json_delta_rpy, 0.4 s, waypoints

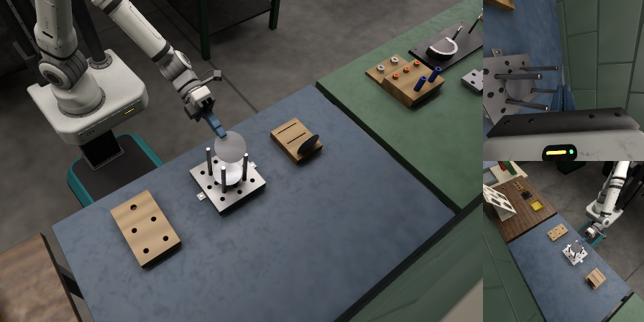R 616 197 207, 93 -5 -36, 36 -6 93, 1. Base. Camera 1067 -144 960, -39 37 -84, 65 76 2

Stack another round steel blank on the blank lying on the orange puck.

{"arm": {"position": {"x": -6.7, "y": -5.3, "z": -70.5}, "rotation": {"roll": -3.1, "pitch": -5.1, "yaw": -1.0}, "grip": 0.00}}
